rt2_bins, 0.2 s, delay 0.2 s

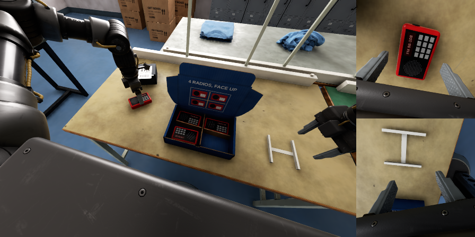R 391 -331 171, 0 1 -100, -94 -34 -1, 72. L 517 358 55, -1 0 -100, -71 -70 1, 96. Base. Head 17 56. Camera 119 20 547, 53 16 -83, 29 -96 0

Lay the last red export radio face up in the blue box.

0 128 128 128 128 128 128 89 128 128 127 128 128 128 108 128 128 128 128 128
